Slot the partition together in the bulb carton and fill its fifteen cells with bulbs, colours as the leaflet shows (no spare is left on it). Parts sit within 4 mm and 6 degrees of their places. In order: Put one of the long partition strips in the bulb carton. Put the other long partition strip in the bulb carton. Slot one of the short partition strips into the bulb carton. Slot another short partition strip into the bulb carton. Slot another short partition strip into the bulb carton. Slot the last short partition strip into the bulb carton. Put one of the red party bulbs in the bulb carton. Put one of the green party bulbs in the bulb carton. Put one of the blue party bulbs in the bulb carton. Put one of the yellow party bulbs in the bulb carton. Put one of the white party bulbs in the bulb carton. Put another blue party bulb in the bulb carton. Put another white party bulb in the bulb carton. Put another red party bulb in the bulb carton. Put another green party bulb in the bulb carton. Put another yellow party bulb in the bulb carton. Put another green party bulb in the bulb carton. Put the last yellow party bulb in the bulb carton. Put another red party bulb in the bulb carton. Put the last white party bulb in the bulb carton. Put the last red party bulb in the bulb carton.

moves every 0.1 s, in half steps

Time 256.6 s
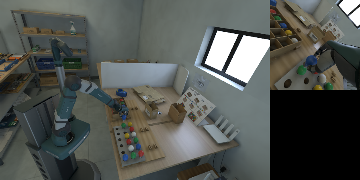C531 R494711485505600505582493556025t515519625i515573625m507544563e416602425

R464502614502478501500
R464502614503478500500
R464500614501478498500
R462500612500478500500
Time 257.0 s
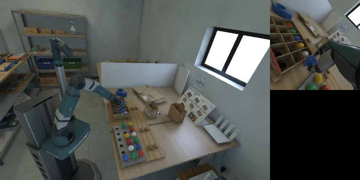C531 R487711508504600505572493569025t515519625i515573625m507545563e418605434

R462500612502480501500
R462500612502482501500
R463500611503482500500
R463502611503482500500
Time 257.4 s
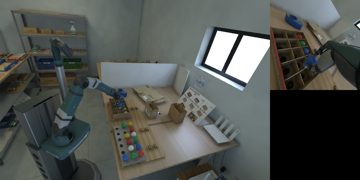C531 R480711531503600506562494578025t515519625i515573625m507545563e420610445

R463502611503484500500
R465500612502484501500
R465500609500486500500
R466500608501486498500
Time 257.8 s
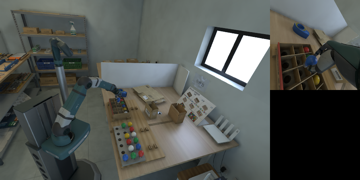C531 R473711554502600506552494585025t515519625i515573625m507545563e421619457

R466504602503488500500
R472518582503490500500
R480532557
R490538531500496500500
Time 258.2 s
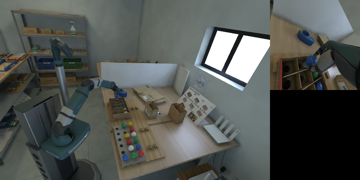C531 R468715572502600507546493589025t515519625i515573625m507545563e421629468

R497534510
R497522500
R498508499503500500500
hold
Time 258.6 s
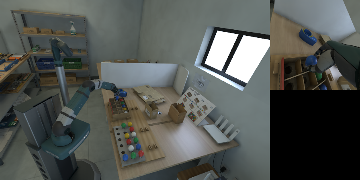C531 R467720573502600507545493589025t515519625i515573625m507545563e422632470

hold
R501512498
R501526498
R501538498500502500500
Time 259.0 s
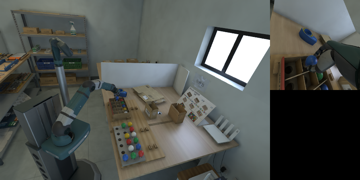C531 R468722573502600507545493589025t515519625i515573625m507545563e422633471

R501540498
R500534500
R500524500500500500500
hold
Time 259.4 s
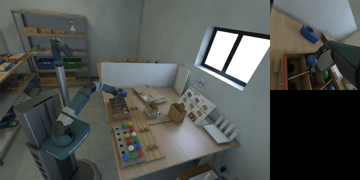C531 R468730573501600507546493589025t515519625i515573625m507545563e423636473

hold
hold
Rt500504499i500496499
Rt499500500i500499500
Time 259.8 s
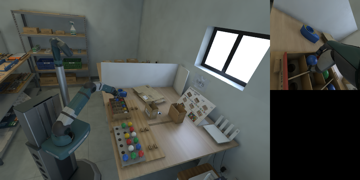C531 R468730573501600507546493589025t515519625i515573625m507545563e423636473

R500498500t500498500i500502500
R500496500t500496500i500503500
hold
R498492499
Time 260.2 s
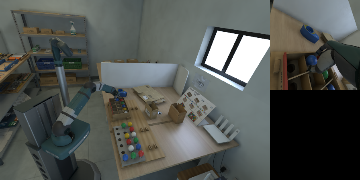C531 R468729573501600507546493589028t516518624i515576625m507545563e423636473

R498480499t499496500
R500468500
R500464500t500499500m500499505
R500468500t500501500m500499506
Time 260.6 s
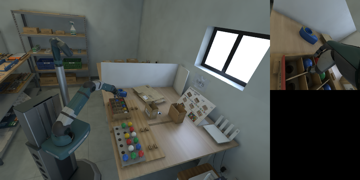C531 R468724573502600507546493589031t515514624i514577625m507544564e423634471

R500480500i501501500m500500507
Rm500500506
Rt500501500m500500505
Rm500500504
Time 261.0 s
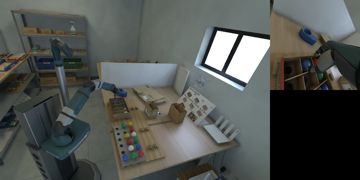C531 R468722573501600507546493589030t515515624i515578625m507544572e422633471

hold
hold
R509500484t500505500i500496500
R519498466498502499500t500512500i500489500
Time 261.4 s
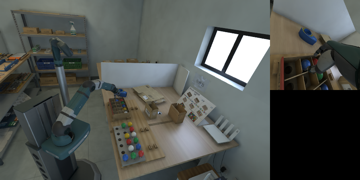C531 R468722572502600507546493589029t515516624i515577625m507544574e422632470

R532496441497502495500t500512500i500489500
R542498423494500492500t500511500i500489500
R550496411492500491500t500502499i500498499
R552496405491498489500t500506498i500494498m500500497
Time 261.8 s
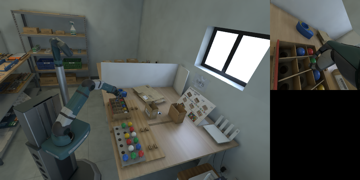C531 R477721557507600504546494588011t515529624i515565625m507544574e424625463

R553496404489498488500t500500499i500499500m499500500
R556496403488498490500t500504500i500496500m500499499
R556496403488498490500t501505499i501495499m500500497
R555498405488500490500m500500497
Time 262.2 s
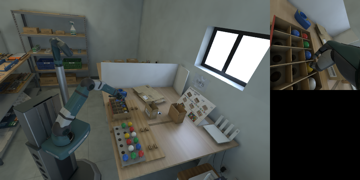C531 R488720537515599496544497590005t516532623i516561624m506543572e427619453

R549504415491502492500t500498501i500502501m500500502
R541510430492502494500t500499501i500501501m500500502
R528520455t499496501i499504501m500500503
R514526478496500499500t500504499i500497499m499500500
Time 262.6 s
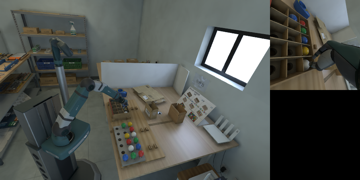C531 R496722522520598491545499589005t516532624i516561625m506544573e429616448

R505520491t499500500i499500500m500500501
Rt500505499i500496499m500500499
Rt500505499i500496499m500500497
R501500498
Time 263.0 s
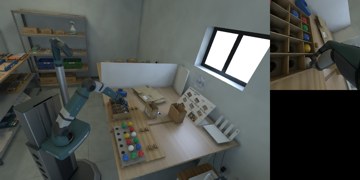C531 R497725521519598490545500589000t515536623i516559624m506544572e430617449

Rm500500497
Rt499494502i499505502m500500502
R500504500
R499512502t500494502
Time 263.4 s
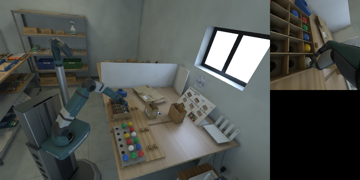C531 R497725521519598490545500589003t515534624i516560625m506543572e430618449

R500516503m500500502
R500516500m500500502
R500514500
R500510500
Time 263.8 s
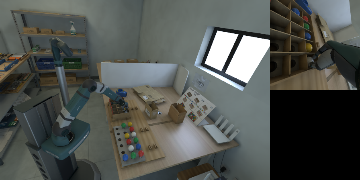C531 R497729521519598490545500589006t515531625i515562625m506543574e431619450

R502506501
R502504504
R502502507
R503502508
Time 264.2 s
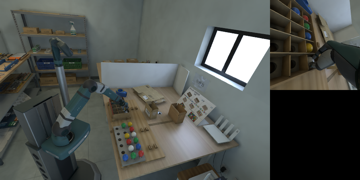C531 R497729522519598490545500589006t515531625i515562625m506543574e432620451

R505502507
R503502505
R500498506
R500492503
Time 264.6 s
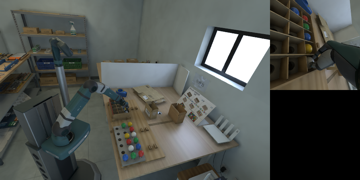C531 R498729524519598490545500589006t515532625i515562626m506543574e432621452

R502482501t500499499
R500474500
R500476500
R500488500t500500501
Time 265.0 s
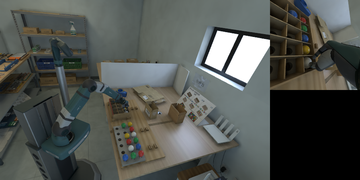C531 R498725524519598490545500589007t515531624i515562626m506543574e431619450

R500496500t500500501
hold
hold
hold
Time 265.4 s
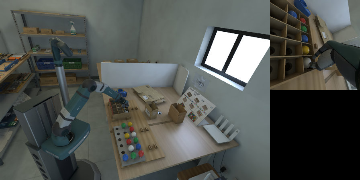C531 R498725524519598490545500589007t515531625i515562626m506543574e431619450

hold
hold
R502490488t500495500i500506500
R505480473500504500500t500484500i500516500
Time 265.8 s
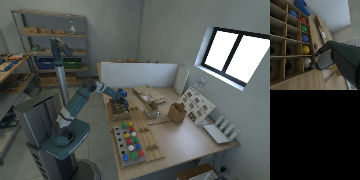C531 R498724523519598490545500589008t515530625i515563626m506543574e431618449

R510480442502510501500
R515488418502516501500
R518496402503520503500
R518500392502524504500
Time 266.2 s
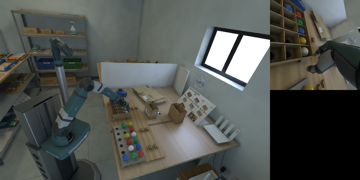C531 R501721508518598490554499584030t515516625i515578626m506543574e429613441

R519500388503528505500
R522500388503530505500
R522500388503530505500
R522502388505532504500
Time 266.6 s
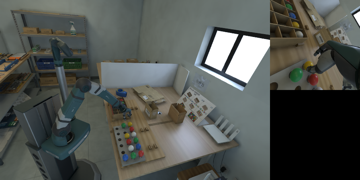C531 R504721485511599490571499571031t515515625i515578626m506543574e427608432

R522502385506532505500
R522500385506534505500
R522500385506534505500
R522502385505534504500
